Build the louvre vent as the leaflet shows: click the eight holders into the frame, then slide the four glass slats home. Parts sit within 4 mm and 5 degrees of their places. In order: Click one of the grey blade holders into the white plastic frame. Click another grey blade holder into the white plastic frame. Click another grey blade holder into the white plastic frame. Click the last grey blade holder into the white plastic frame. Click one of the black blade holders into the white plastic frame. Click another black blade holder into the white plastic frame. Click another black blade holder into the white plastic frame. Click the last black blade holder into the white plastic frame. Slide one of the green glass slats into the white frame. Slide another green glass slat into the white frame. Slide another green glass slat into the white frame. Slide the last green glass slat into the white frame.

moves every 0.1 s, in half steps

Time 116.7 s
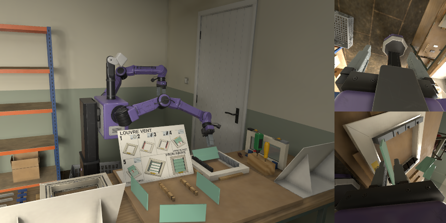C512 R580645658513576436530435430021e497577676 L491587787500600500544500410094e407539787

R457422419512540466500
R449448383516552456500e448404497
R445470364517558450500
R444478356519560449500
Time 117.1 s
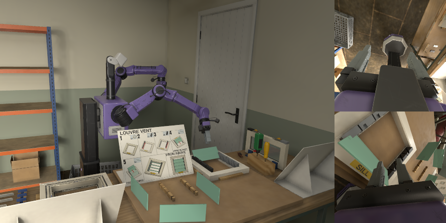C512 R573637641514578439496438421031e489562675 L490586787500600500544500410094e407539787

R442482356519562449500
R442484356519562449500
R440484355519564449500
R442486356519564451500
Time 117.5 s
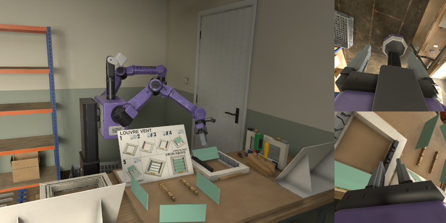C512 R564635619516580442455454424031e484553672 L490587787500600500544500410094e407539787

R442488356521564451500e488468465
R442492356521564451500e495472460
R442496356521564451500e500474451
R442498356521566451500e504476442
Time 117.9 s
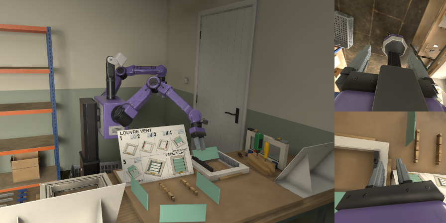C512 R555633597518581445422478441031e482548666 L491587787500600500544500410094e407539787

R442500356522566453500e506476430
R440502355522566453500e506478420
R442502356522566453500e505480412
R440502355522566455500e503482403
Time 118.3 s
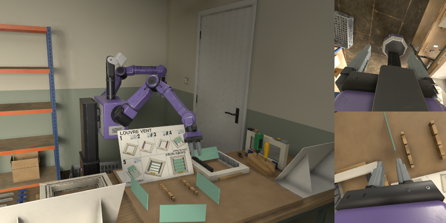C512 R546634575520583448404506472031e483544654 L491587787500600500544500410094e407539787

R442502356524566456500e498486396
R442502356524566457500e493490389
R442502356524566456500e488494386
R442502356524568457500
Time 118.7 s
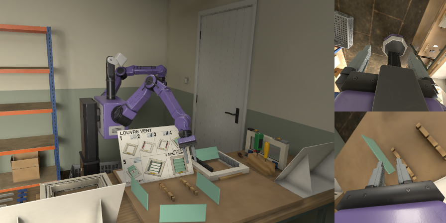C512 R538634555522585451404527504031e482542638 L491587787500600500544500410094e407539787

R442504356526568458500
R440504355525568460500
R442504358525568460500
R442504358525568460500
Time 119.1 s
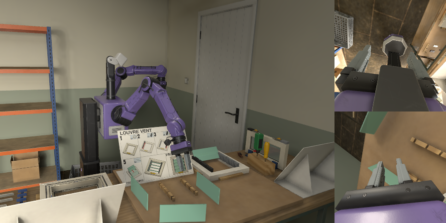C512 R528634531524586455423545546031e479543619 L491587787500600500544500410094e407539787

R442502358525570460500
R440504355527570462500e491552403
R442506356527570462500e505570412
R444516358527568464500e513588413
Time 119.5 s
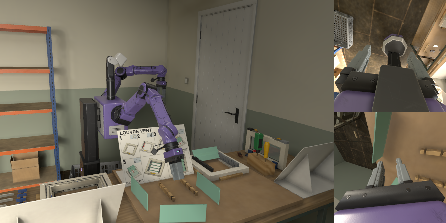C512 R520635511525587458452549573031e477550604 L490586787500600500544500410094e407539787

R447528361527566464500e510604410
R454540382522556469500e502602417
R466550415516540478500
R480548452508524487500
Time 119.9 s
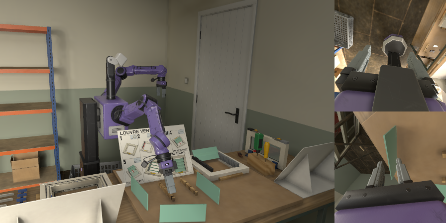C512 R512642491527588462488542590031e477566591 L491586787500600500544500410094e407539787

hold
hold
hold
hold
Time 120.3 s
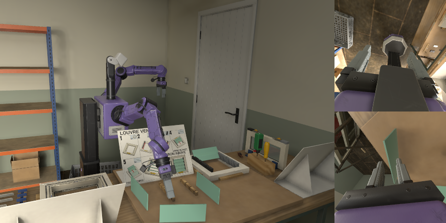C512 R511644490528588462492542590031e477569588 L491587787500600500544500410094e407539787

hold
hold
R499540482
R498574467500502500500
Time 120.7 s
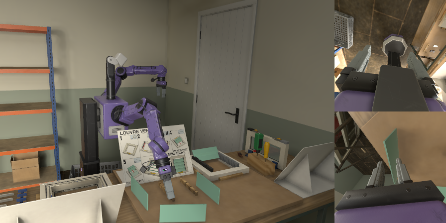C512 R511646489528588461491542590031e477570588 L490587787500600500544500410094e407539787

R496582465
R499560473
R498528486
hold
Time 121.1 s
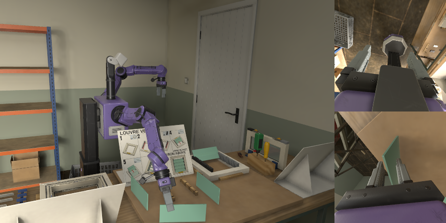C512 R511656484527588462492542591031e475580582 L491586786500600500544500410094e407539787

hold
R500498502500500500469
hold
R500502498500500500500
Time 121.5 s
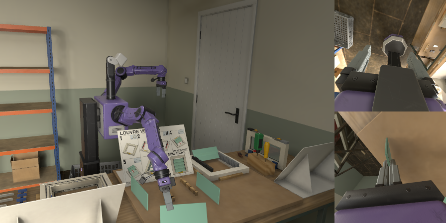C512 R511656485527588462492542591005e475580582 L490587787500600500544500410094e407539787

R500500498
hold
hold
hold
hold
